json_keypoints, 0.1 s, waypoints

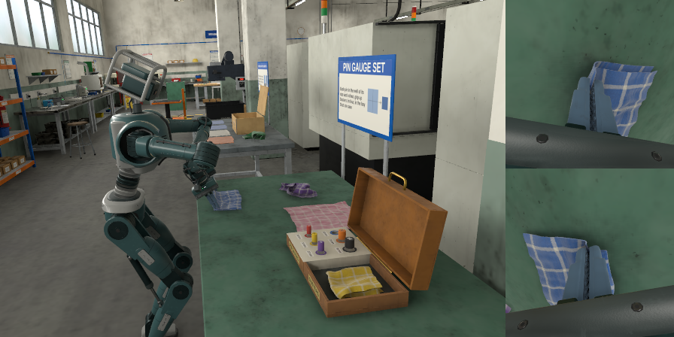R 334 -133 25, 43 0 -90, -90 0 -43, 2. L 341 105 26, 44 1 -90, 90 -1 44, 3. Base. Camera 260 -1810 634, 14 96 -26, 99 -16 -5
{"right": {"points": [282.5, -132.9, 133.1, 344.0, -132.9, 29.4, 323.8, -133.0, 19.8]}, "left": {"points": [288.2, 104.2, 133.3, 351.3, 105.2, 30.6, 330.8, 105.5, 20.5]}, "base": [0.0, 0.0, 0.000]}

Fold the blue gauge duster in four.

{"right": {"points": [282.9, -133.2, 132.9, 350.1, -133.6, 32.0, 318.1, -133.8, 16.9]}, "left": {"points": [288.9, 104.2, 132.9, 357.4, 105.7, 32.8, 325.1, 106.2, 17.1]}, "base": [0.0, -0.3, 0.000]}
